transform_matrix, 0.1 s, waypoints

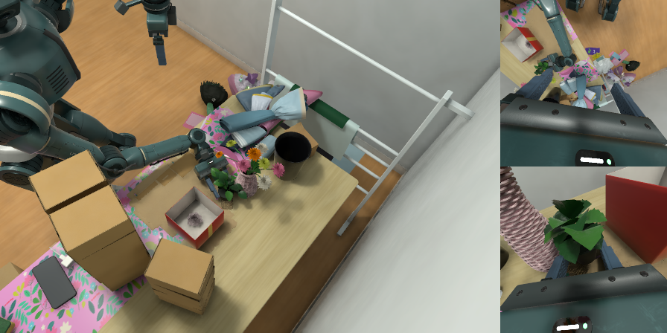R 579 -237 28, 45 -82 -35, -88 -48 0, 54. L 416 -4 463, 0 0 -100, 0 100 0, 110. Camera 521 -829 1197, 11 50 -86, 99 -9 8
right matrix: 0.171 -0.878 0.447 0.579 -0.304 -0.479 -0.824 -0.237 0.937 0.005 -0.349 0.028; gripper: 0.054
left matrix: -1.000 0.001 -0.001 0.416 0.001 1.000 -0.002 -0.004 0.001 -0.002 -1.000 0.463; gripper: 0.110

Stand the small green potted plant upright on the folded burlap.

right matrix: 0.177 -0.875 0.450 0.579 -0.307 -0.484 -0.819 -0.237 0.935 0.007 -0.355 0.029; gripper: 0.064
left matrix: -1.000 0.001 -0.001 0.416 0.001 1.000 -0.002 -0.004 0.001 -0.002 -1.000 0.464
